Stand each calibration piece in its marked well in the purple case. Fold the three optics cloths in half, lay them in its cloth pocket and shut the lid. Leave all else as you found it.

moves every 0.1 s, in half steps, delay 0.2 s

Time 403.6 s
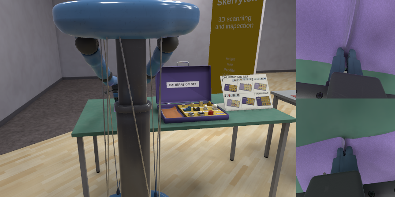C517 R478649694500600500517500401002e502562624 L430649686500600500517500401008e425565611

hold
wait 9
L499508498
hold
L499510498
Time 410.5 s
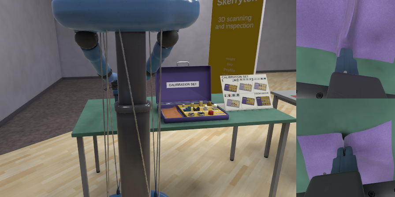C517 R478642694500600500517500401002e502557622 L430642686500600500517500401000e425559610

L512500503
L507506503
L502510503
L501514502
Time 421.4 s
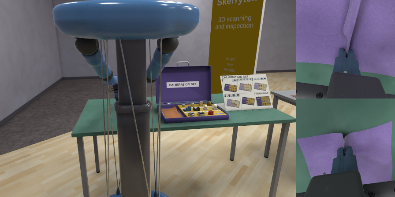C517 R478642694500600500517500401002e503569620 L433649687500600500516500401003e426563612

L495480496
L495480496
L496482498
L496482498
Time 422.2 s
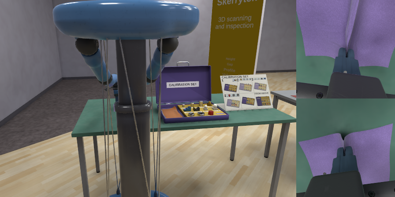C517 R477642694500600500517500401002e503569619 L431642686500600500516500401003e425569608

hold
R503496500 L498496501
R503484500e500486500 L498484501e500484503
R503470500e500466500 L500468500e500466500
R502456499e500458500 L499456498e500458500
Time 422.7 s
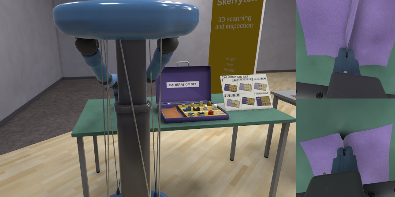C517 R477641694500600500517500401002e503569619 L431641686500600500516500401003e425569607

R502446499e500460497 L499448498e499460498
R502450499e502462499 L499450498e499462498
R502458499e500460500 L499458498e500460500
R503460500e500460500 L499460498e500460500
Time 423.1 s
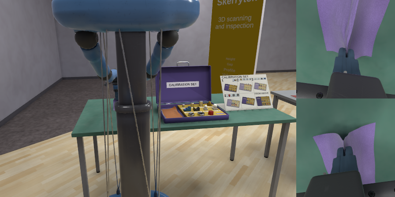C517 R477631694500600500517500401002e503561619 L431631686500600500516500401003e425561607

R503460500e500460500 L498460501e500460500
R502462499e500460500 L500462500e498460501
R502464499e500458500 L499464498e500458503
R502474499e500458503 L499474498e500458503
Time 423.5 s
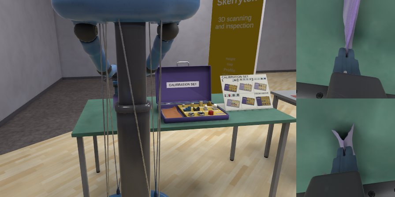C517 R477622694500600500517500401002e503552619 L431622686500600500516500401003e425553607

R503486500e500476503 Le500474503
L500498500
hold
L498498501
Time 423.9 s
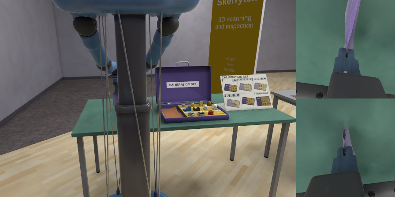C517 R477617694500600500517500401002e503544620 L431617686500600500516500401003e425545608

R502500499
hold
hold
hold
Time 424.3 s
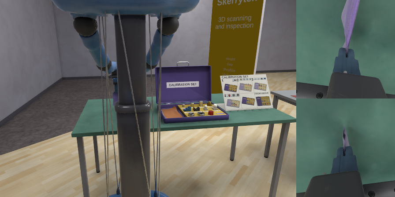C517 R477617694500600500517500401002e503544620 L431617686500600500516500401003e425545608

hold
hold
hold
hold
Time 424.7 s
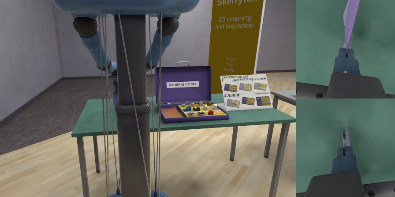C517 R477617694500600500517500401002e503544620 L431617686500600500516500401003e425545608

hold
hold
hold
hold
hold
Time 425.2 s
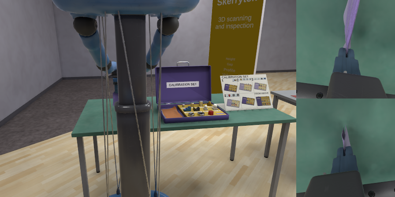C517 R477617694500600500517500401002e503544620 L431617686500600500516500401003e425545608

L499500498500498500500
R500498497500496500500 L500500490500494500500
R500498493500490500500 L502500479500490500500
R500500490502484499500 L506500467498486501500
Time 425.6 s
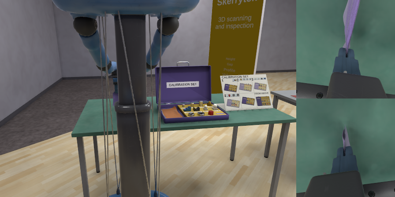C517 R477617694500600500517500401002e503544620 L431617686500600500517500402003e425545607

R499500488502482499500 L507500461498482501500
R498500487499482498500 L508500460501480502500
R496500488500482500500 L508500460500480500500
R496500488500480500500 L508500460500482500500
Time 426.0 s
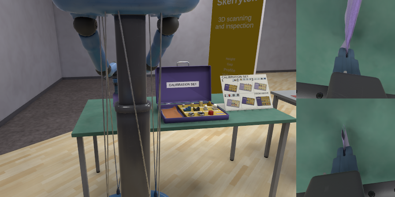C517 R477617692500600500529500404002e504547617 L432617679500600500529500404003e425552601

R496500488500480500500 L508502460500482500500
R495500489500482500500 L508502460500482500500
R494500487500482500500 L509500461500480500500
R494500487500480500500 L511500460497480500500
